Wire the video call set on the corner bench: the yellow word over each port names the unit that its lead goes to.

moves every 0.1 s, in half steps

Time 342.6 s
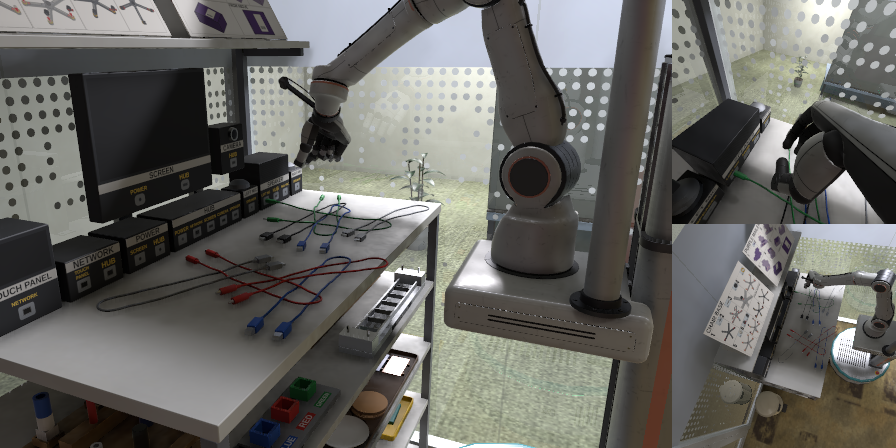C517 R478574617459590517538500592007t524546654i525588657m509562604r486557592l469556582e568471518

hold
hold
Rl501500501 B500501500
B499508500
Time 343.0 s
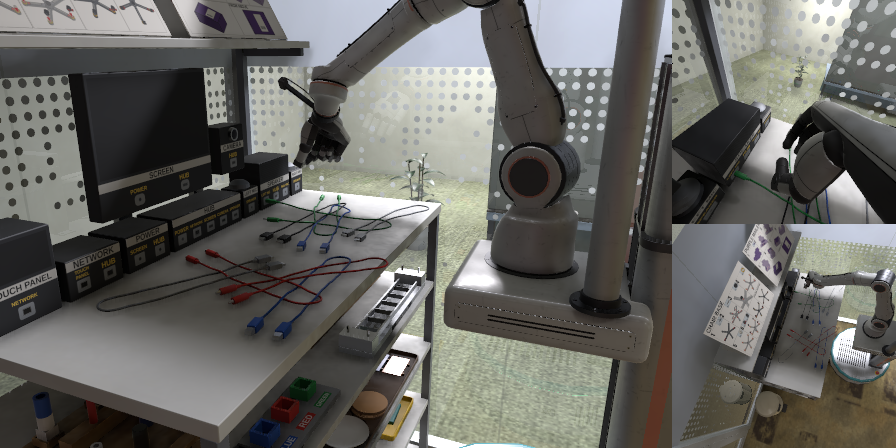C517 R477575617459589517538500592008t524546654i525588657m509562605r486557593l469556584e567471518

R502498498 B499521500
B498537500
B497549500
B496556500
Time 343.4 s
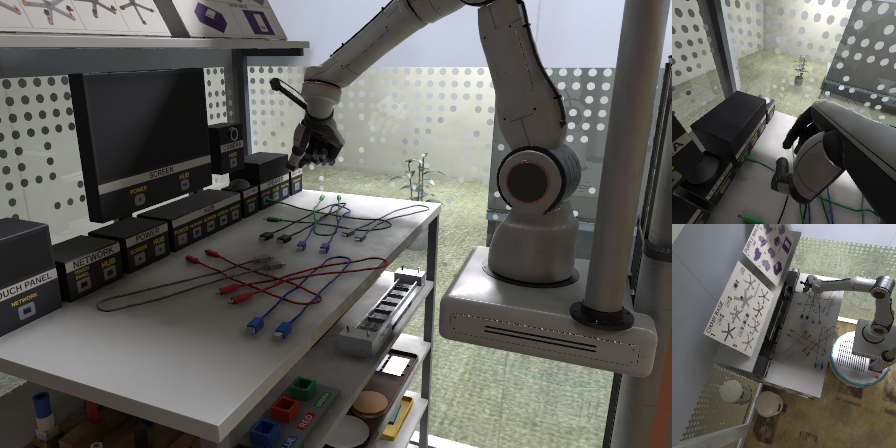C517 R473575607458589516538501592008t524546654i525588657m509562605r486557593l470556585e563471505

B496558500
B496556500
B496549500
B497538500
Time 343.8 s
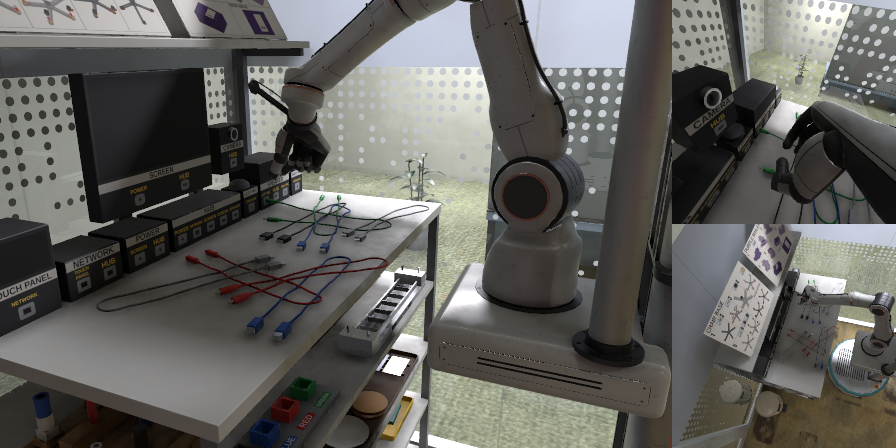C517 R465574584459590517538500592008t524546654i525588657m509562605r486557593l470556585e554471482

B499524500
hold
hold
hold
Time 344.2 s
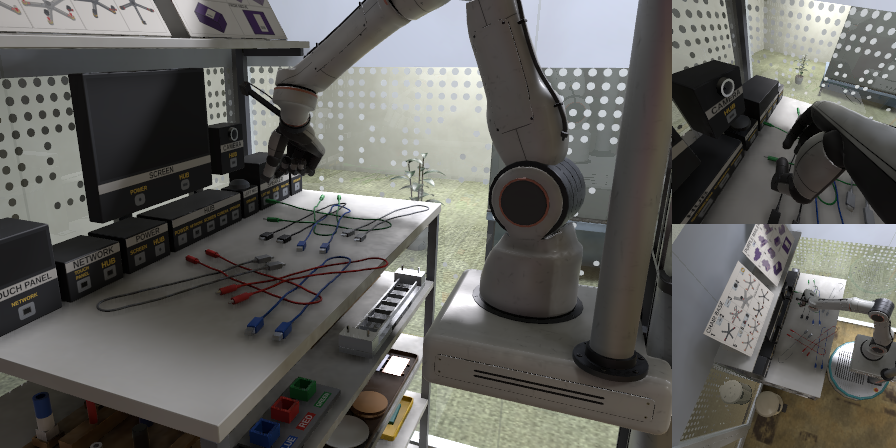C517 R462575575459590517538500592008t524546654i525588657m509562605r486557593l470556585e552471477

hold
hold
hold
hold
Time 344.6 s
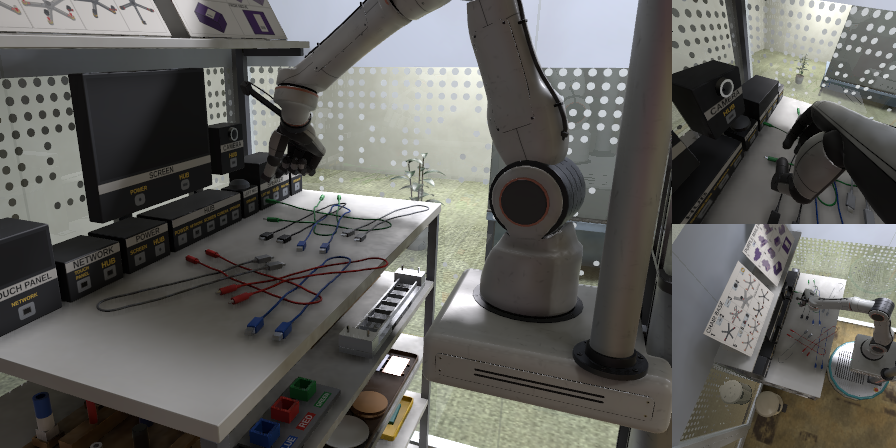C517 R462575576459590517538500592008t524546654i525588657m509562605r486557593l470556585e552471477

hold
R502504500
R502518500e500518500
R502536500e500536500
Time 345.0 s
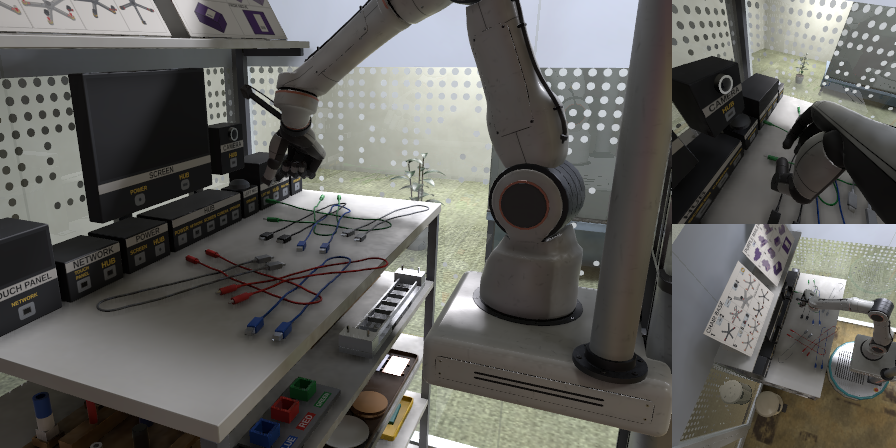C517 R462576576459589517538500592008t524546654i525588657m509562605r486557593l470556585e552473477

R502546498e500544500
R502544498e498542500
R502538498e500540500
R502526500e504538498
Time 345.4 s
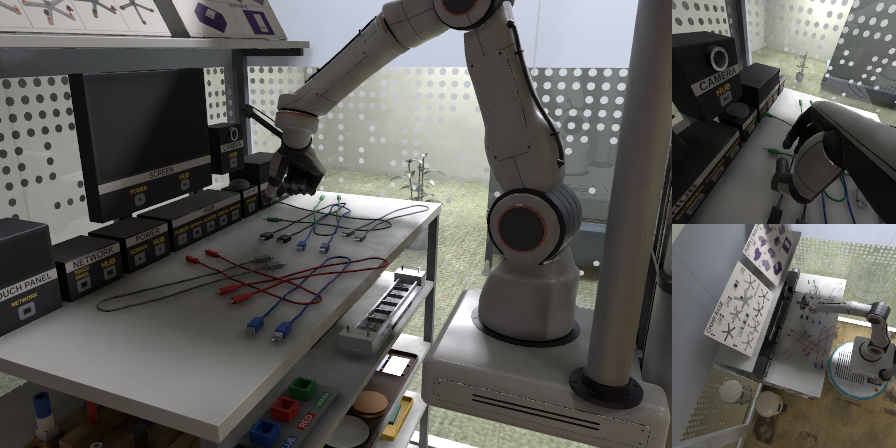C517 R462587576459590517538500592008t524546654i525588657m509562605r486557593l470556585e552482477

hold
hold
hold
hold
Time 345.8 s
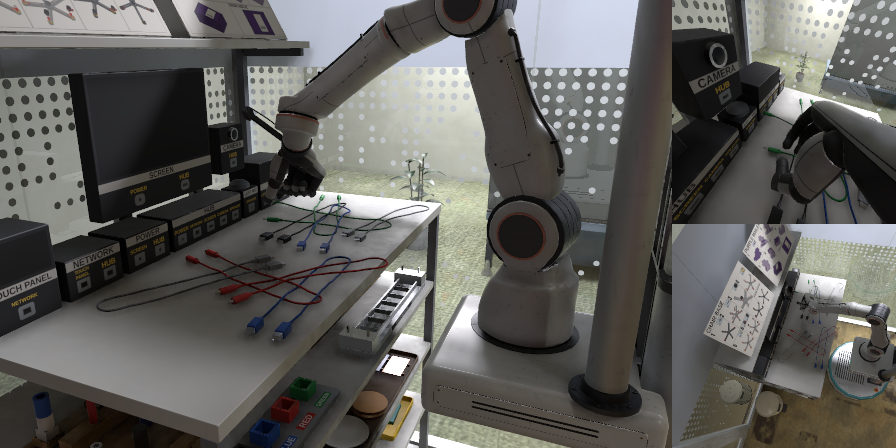C517 R462588576459589517538500592008t524546654i525588657m509562605r486557593l470556585e552484477

hold
R505508508500498502500
R509516517500496502500
R514524529502492506500
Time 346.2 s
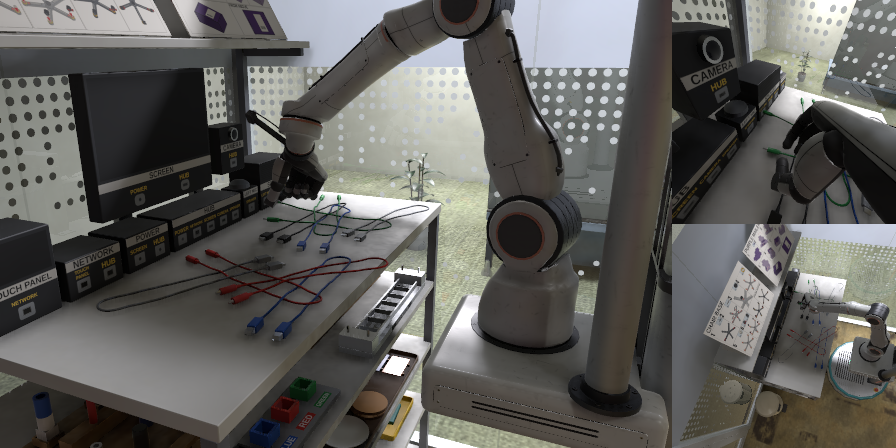C517 R463590579457589516536501593008t524546654i525588657m509562605r486557593l470556585e552485478

R516528535505488508500
R516528531503490508500
R514522523502494506500
R509512513
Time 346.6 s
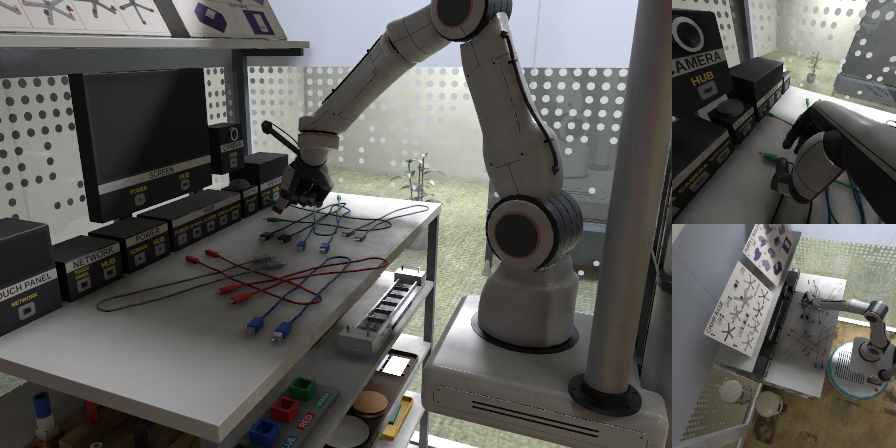C517 R466596585452587515530500595008t524546654i525588657m509562605r486557593l470556585e552486482

hold
R500496500500500500500
R500496498
hold
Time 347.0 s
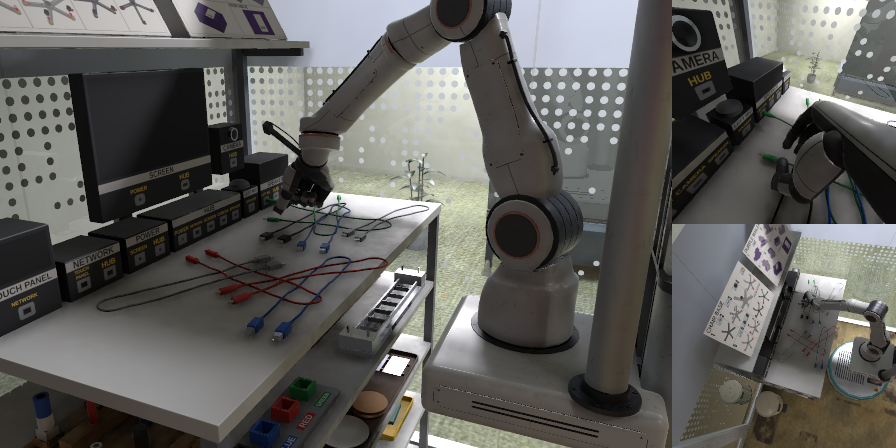C517 R466596585452587515530500595008t524546654i525588657m509562605r486557593l470556585e552486482

R498500500
R486508505
R472518508
R474530508
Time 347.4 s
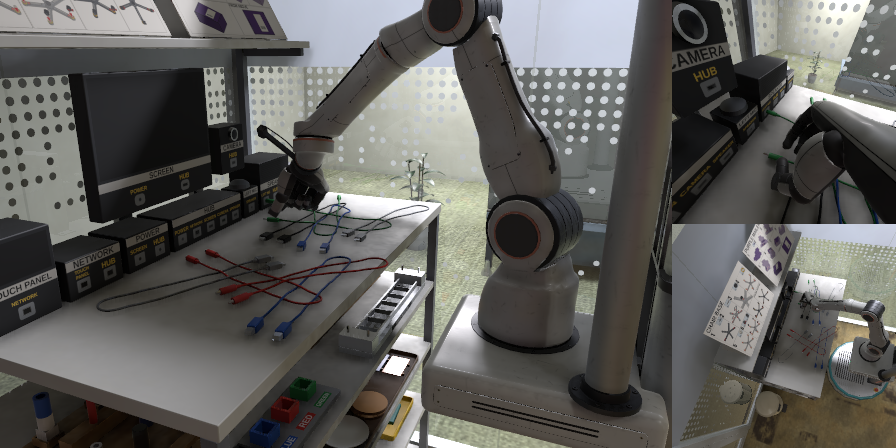C517 R461599586452587514530500595008t524546654i525588657m509562605r486557593l470556585e549487484

R484534505
R494532502
R500522500
R502510498
